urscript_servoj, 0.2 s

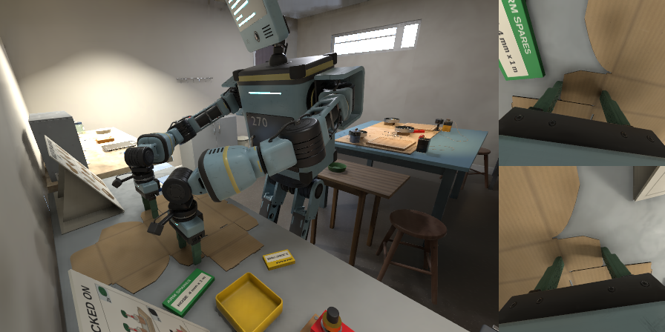R joints 73 20 -66 65 62 -87 40, 565 -153 14, 2 5 -100, 0 -100 -5, 71. L joints 90 19 -99 62 -92 71 -137, 567 141 14, 0 -5 -100, 0 -100 5, 71. Torso joints 500. Base. Camera 771 636 455, -62 -70 -36, -74 67 -4
servoj([1.2776, 0.3446, -1.1580, 1.1313, 1.0786, -1.5198, 0.6920]) # right
rq_move(90) # right
servoj([1.5685, 0.3374, -1.7241, 1.0765, -1.6004, 1.2470, -2.3854]) # left
rq_move(90) # left
set_torso([0.500])
set_base([0.000, 0.000, 0.0000])

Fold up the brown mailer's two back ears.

servoj([1.2810, 0.3412, -1.1524, 1.1399, 1.0841, -1.5220, 0.7000]) # right
rq_move(93) # right
servoj([1.5701, 0.3334, -1.7180, 1.0807, -1.5935, 1.2427, -2.3852]) # left
rq_move(93) # left
set_base([0.000, 0.000, -0.0001])
